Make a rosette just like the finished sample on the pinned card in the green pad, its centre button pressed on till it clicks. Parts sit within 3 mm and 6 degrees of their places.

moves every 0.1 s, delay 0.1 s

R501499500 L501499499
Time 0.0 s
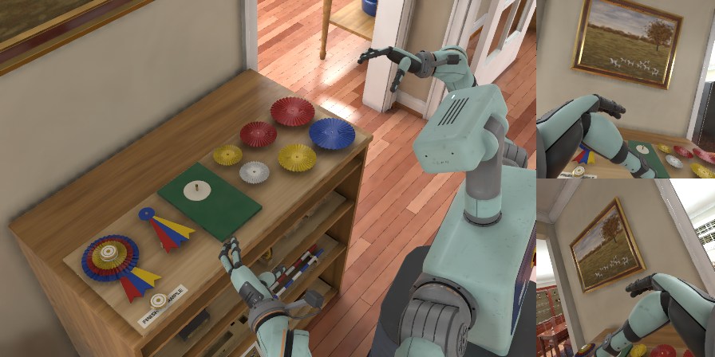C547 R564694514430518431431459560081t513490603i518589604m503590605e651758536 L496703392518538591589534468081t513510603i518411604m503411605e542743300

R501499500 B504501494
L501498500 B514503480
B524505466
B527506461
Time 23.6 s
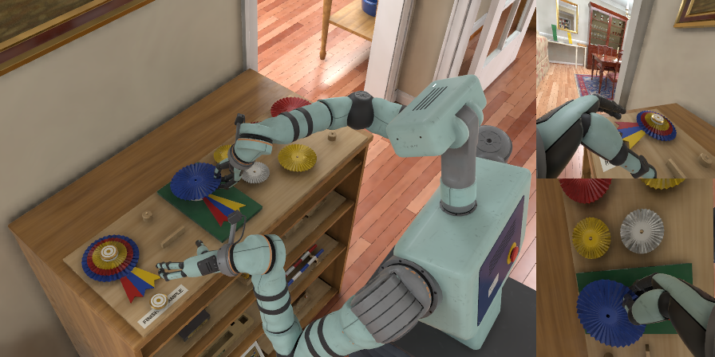C547 R464749485410541513542591506000t519557590i518568606m503566606e557718510 L455743420444553564576500566081t513509604i518412605m504412605e518789389

R501499500
R501502501
R502506501501500501500
R502507501e500501501
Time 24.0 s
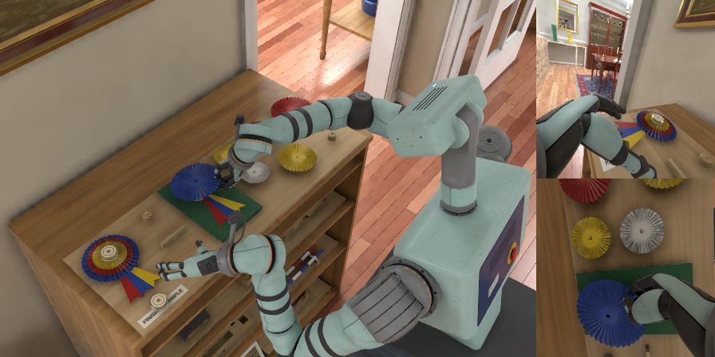C547 R464751485410541513542591506000t519557590i518568606m503566606e557719510 L455743420444553564576500566081t513509604i518412605m504412605e518789389

R502507501501500500500e500499500
R502507500e500502499
R502506500
hold
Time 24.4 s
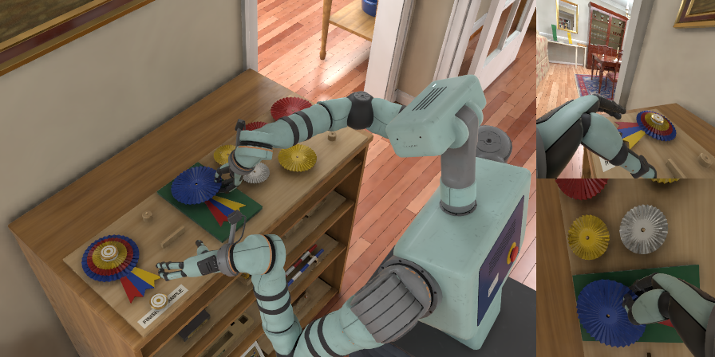C547 R464754485410540514542591507000t519557590i518568606m503566606e557718510 L455743420444553564576500566081t513509604i518412605m504412605e518789389

hold
R501499500
hold
R502498500
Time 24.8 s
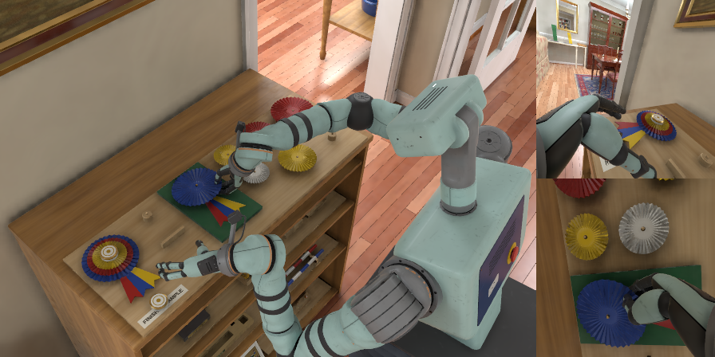C547 R464755485410541514542591507000t519557590i518568606m503566606e557719510 L455743420444553564576500566081t513509604i518412605m504412605e518789389

Rt500503497i500497500m500499500
Rt500501500i500499500m500499500
Rt500499500i500501500m500501500
R501497500t500499500i500502500m500502500
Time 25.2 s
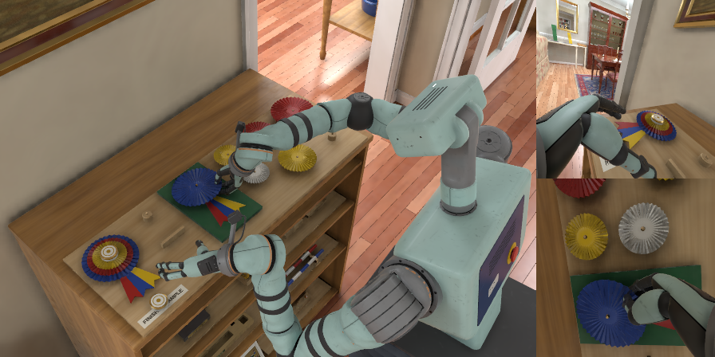C547 R464755485410541514542591507000t519557590i518568606m503566606e557719510 L455743420444553564576500566081t513509604i518412605m504412605e518789389

R503497500t500498500i500502500m500503500
R508498499t500497500i500503500m500503500
R512499499t497480509i500505500m500504500
R516499499t496469513i500503500m500502500
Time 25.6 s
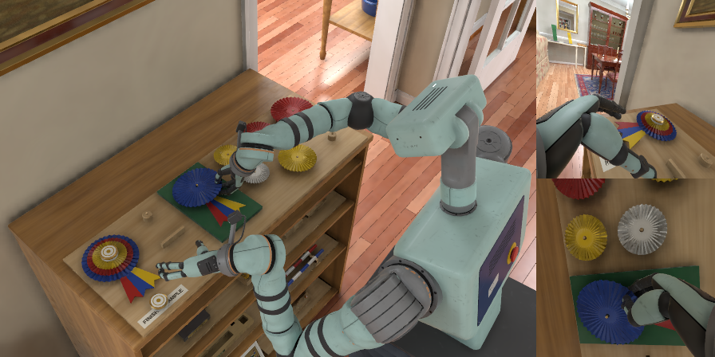C547 R466755485410540514542591507003t519555591i518571606m503569606e557719511 L455743420444553564576500566081t513509604i518412605m504412605e518789389

R518498498t496469511i499500500m500500499
R517496499t497477506i500497500
R517490499t498486502i500496500
R517479499i500495500m500498501
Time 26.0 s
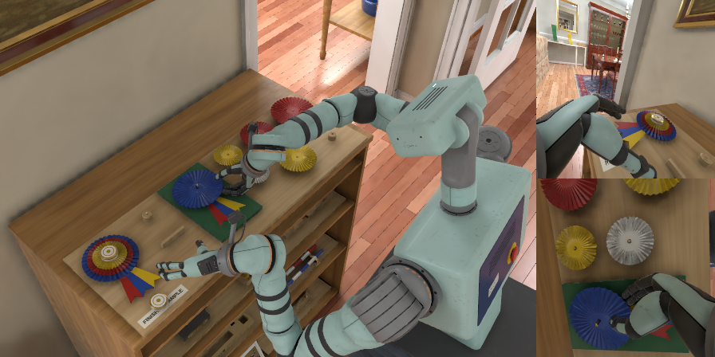C547 R473754484409540514541591507038t514520604i518572606m503570605e561717517 L455743420445553564576500565081t513509604i518412605m504412605e518789389

R519474506500499500500t499496500i500495499m500497500
R523480521499498499500i500495500m500496500
R527488534497497497500m500496500
R528494542497496496500t500499500i500498500
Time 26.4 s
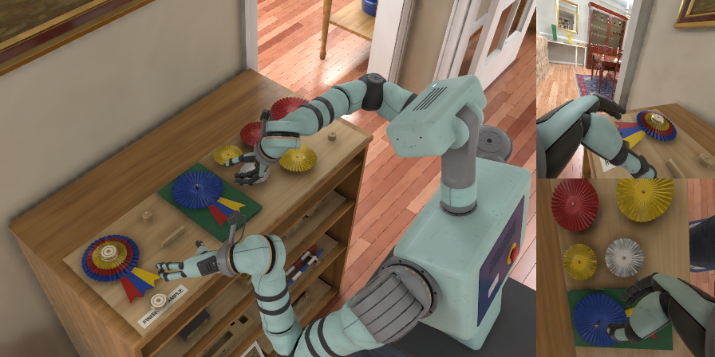C547 R482746490410541511542590507039t513515604i518566605m503567605e569712527 L455743420445553564576500565081t513509604i518412605m504412605e518789389

R528498545497496496500
R528499545497497497500
R528498544497496497500
R528498544497496496500
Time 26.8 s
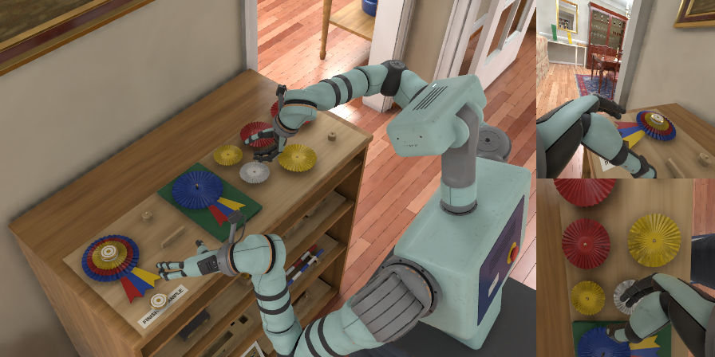C547 R492746507411545505546589506038t513514604i518565605m503565605e581713537 L455743420445553564576500565081t513509604i518412605m504412605e518789389

R528499544497497496500
R527499544497497497500
R526499541498496497500
R522498534498497497500
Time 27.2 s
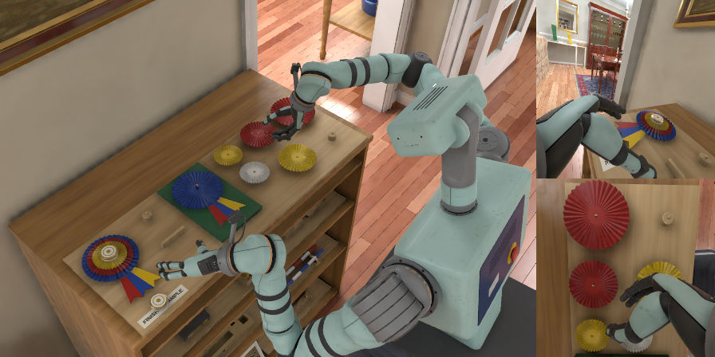C547 R505746529414551497550586504038t513514604i518565605m503565605e601713547 L455743420445553564576500565081t513509604i518412605m504412605e518789389

R517498526498498498500
R512499517
R507499509500499499500
R503498504
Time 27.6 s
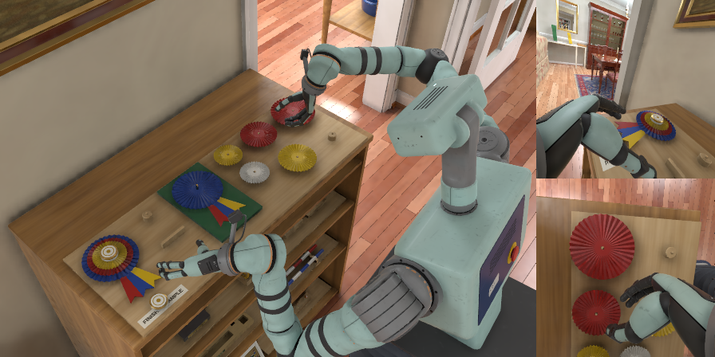C547 R511746539415552493552585504038t513514604i518565605m503565605e607713549 L455743421444553564576500565081t513509604i518412605m504412605e518789389

hold
hold
R499504498
R497510498
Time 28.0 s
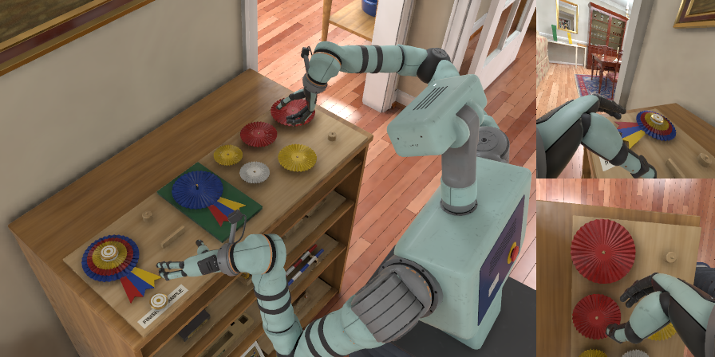C547 R512746540416553493553585504038t513514604i518565605m503565605e608712549 L455743420444553564576500566081t513509604i518412605m504412605e518789389

R494517499500501500500
R493522499
R494521498
R495516498
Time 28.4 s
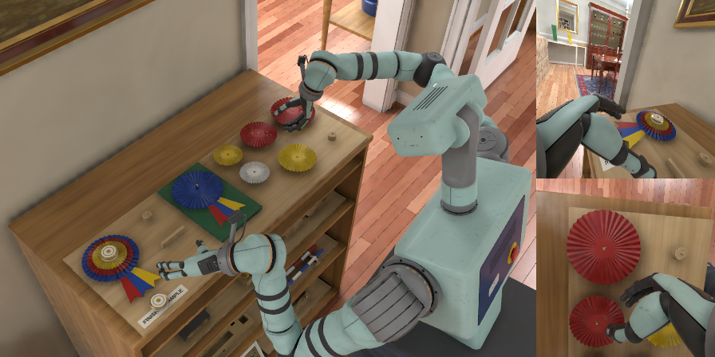C547 R509755540416553493553585504038t513514604i518565605m503565605e605718548 L455743421444553564576500566081t513509604i518412605m504412605e518789389

R493510499
R491507498
R488503498
R486499498
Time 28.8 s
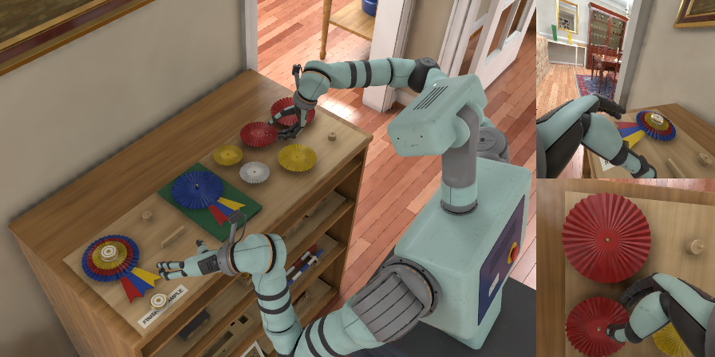C547 R506759539416553493553585504038t513514604i518565605m503565605e602720548 L455743420444553564576500566081t513509604i518412605m504412605e518789389

R487498499
R490498499
R495498499
hold
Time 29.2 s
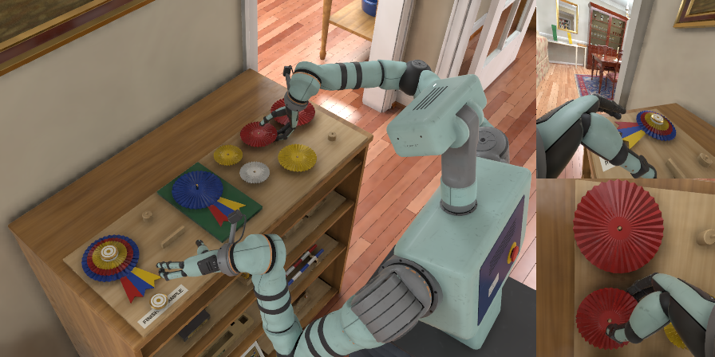C547 R500760539416553493553585504038t513514604i518565605m503565605e596720546 L455743420444553564576500566081t513509604i518412605m504412605e518789389

hold
Rt501506500
Rt501512501
Rt503521496
